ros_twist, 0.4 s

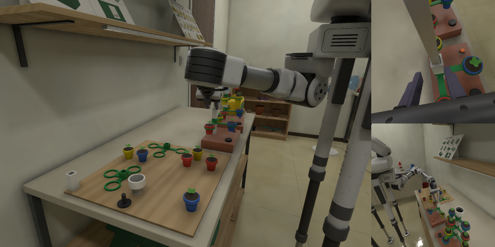R 603 -243 201, 1 -69 -72, -100 -2 1, 40. Base. Camera 329 758 434, 37 -88 -30, -92 -39 1

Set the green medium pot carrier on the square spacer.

twist: {linear: {x: 0.132, y: 0.159, z: -0.059}, angular: {x: 0.16, y: -0.01, z: 0.01}}
gripper: {position: 0.040}
cmd_vel: {linear: {x: 0.000, y: 0.000}, angular: {z: 0.000}}
